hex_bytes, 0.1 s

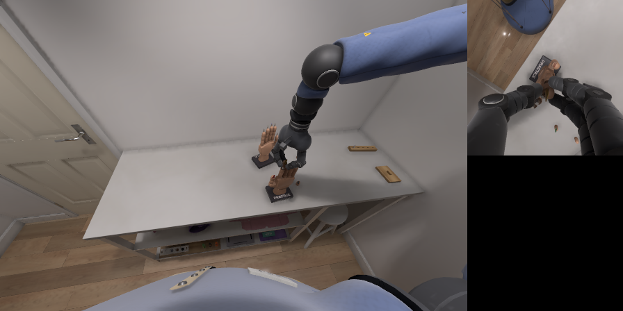R 208 488 393, 1 100 -4, -65 4 75, 8, tips 0 -15 177, 15 14 178, -15 16 178. Base. Camera 1608, 0 75 67, 100 0 0

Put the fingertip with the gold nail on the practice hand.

80680681E8007F580DFFF800800800800800800800800800800800800
